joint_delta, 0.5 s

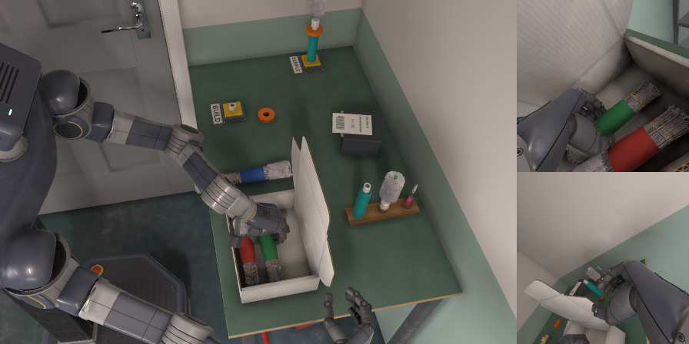R joints 26 71 21 36 63 -98 7, 649 -297 234, -8 98 -18, 100 8 0, 26, tips 15 26 124, 21 68 125, 4 67 126, -12 68 122, -28 70 109. L joints -1 59 -58 82 20 -95 58, 534 -53 31, -4 0 -100, -100 2 4, 36, tips 15 -21 124, 21 -73 125, 4 -72 125, -13 -71 122, -28 -69 109. Torso joints 461. Base. Camera 450 -630 1163, 6 57 -82, 99 -11 0

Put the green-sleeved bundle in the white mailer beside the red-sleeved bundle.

R500500500501500500501501t500500500i500500500m500500500r500500500l500500500 L515536532526546469439511t500507500i500493501m500493500r500492500l500491500 B500500500
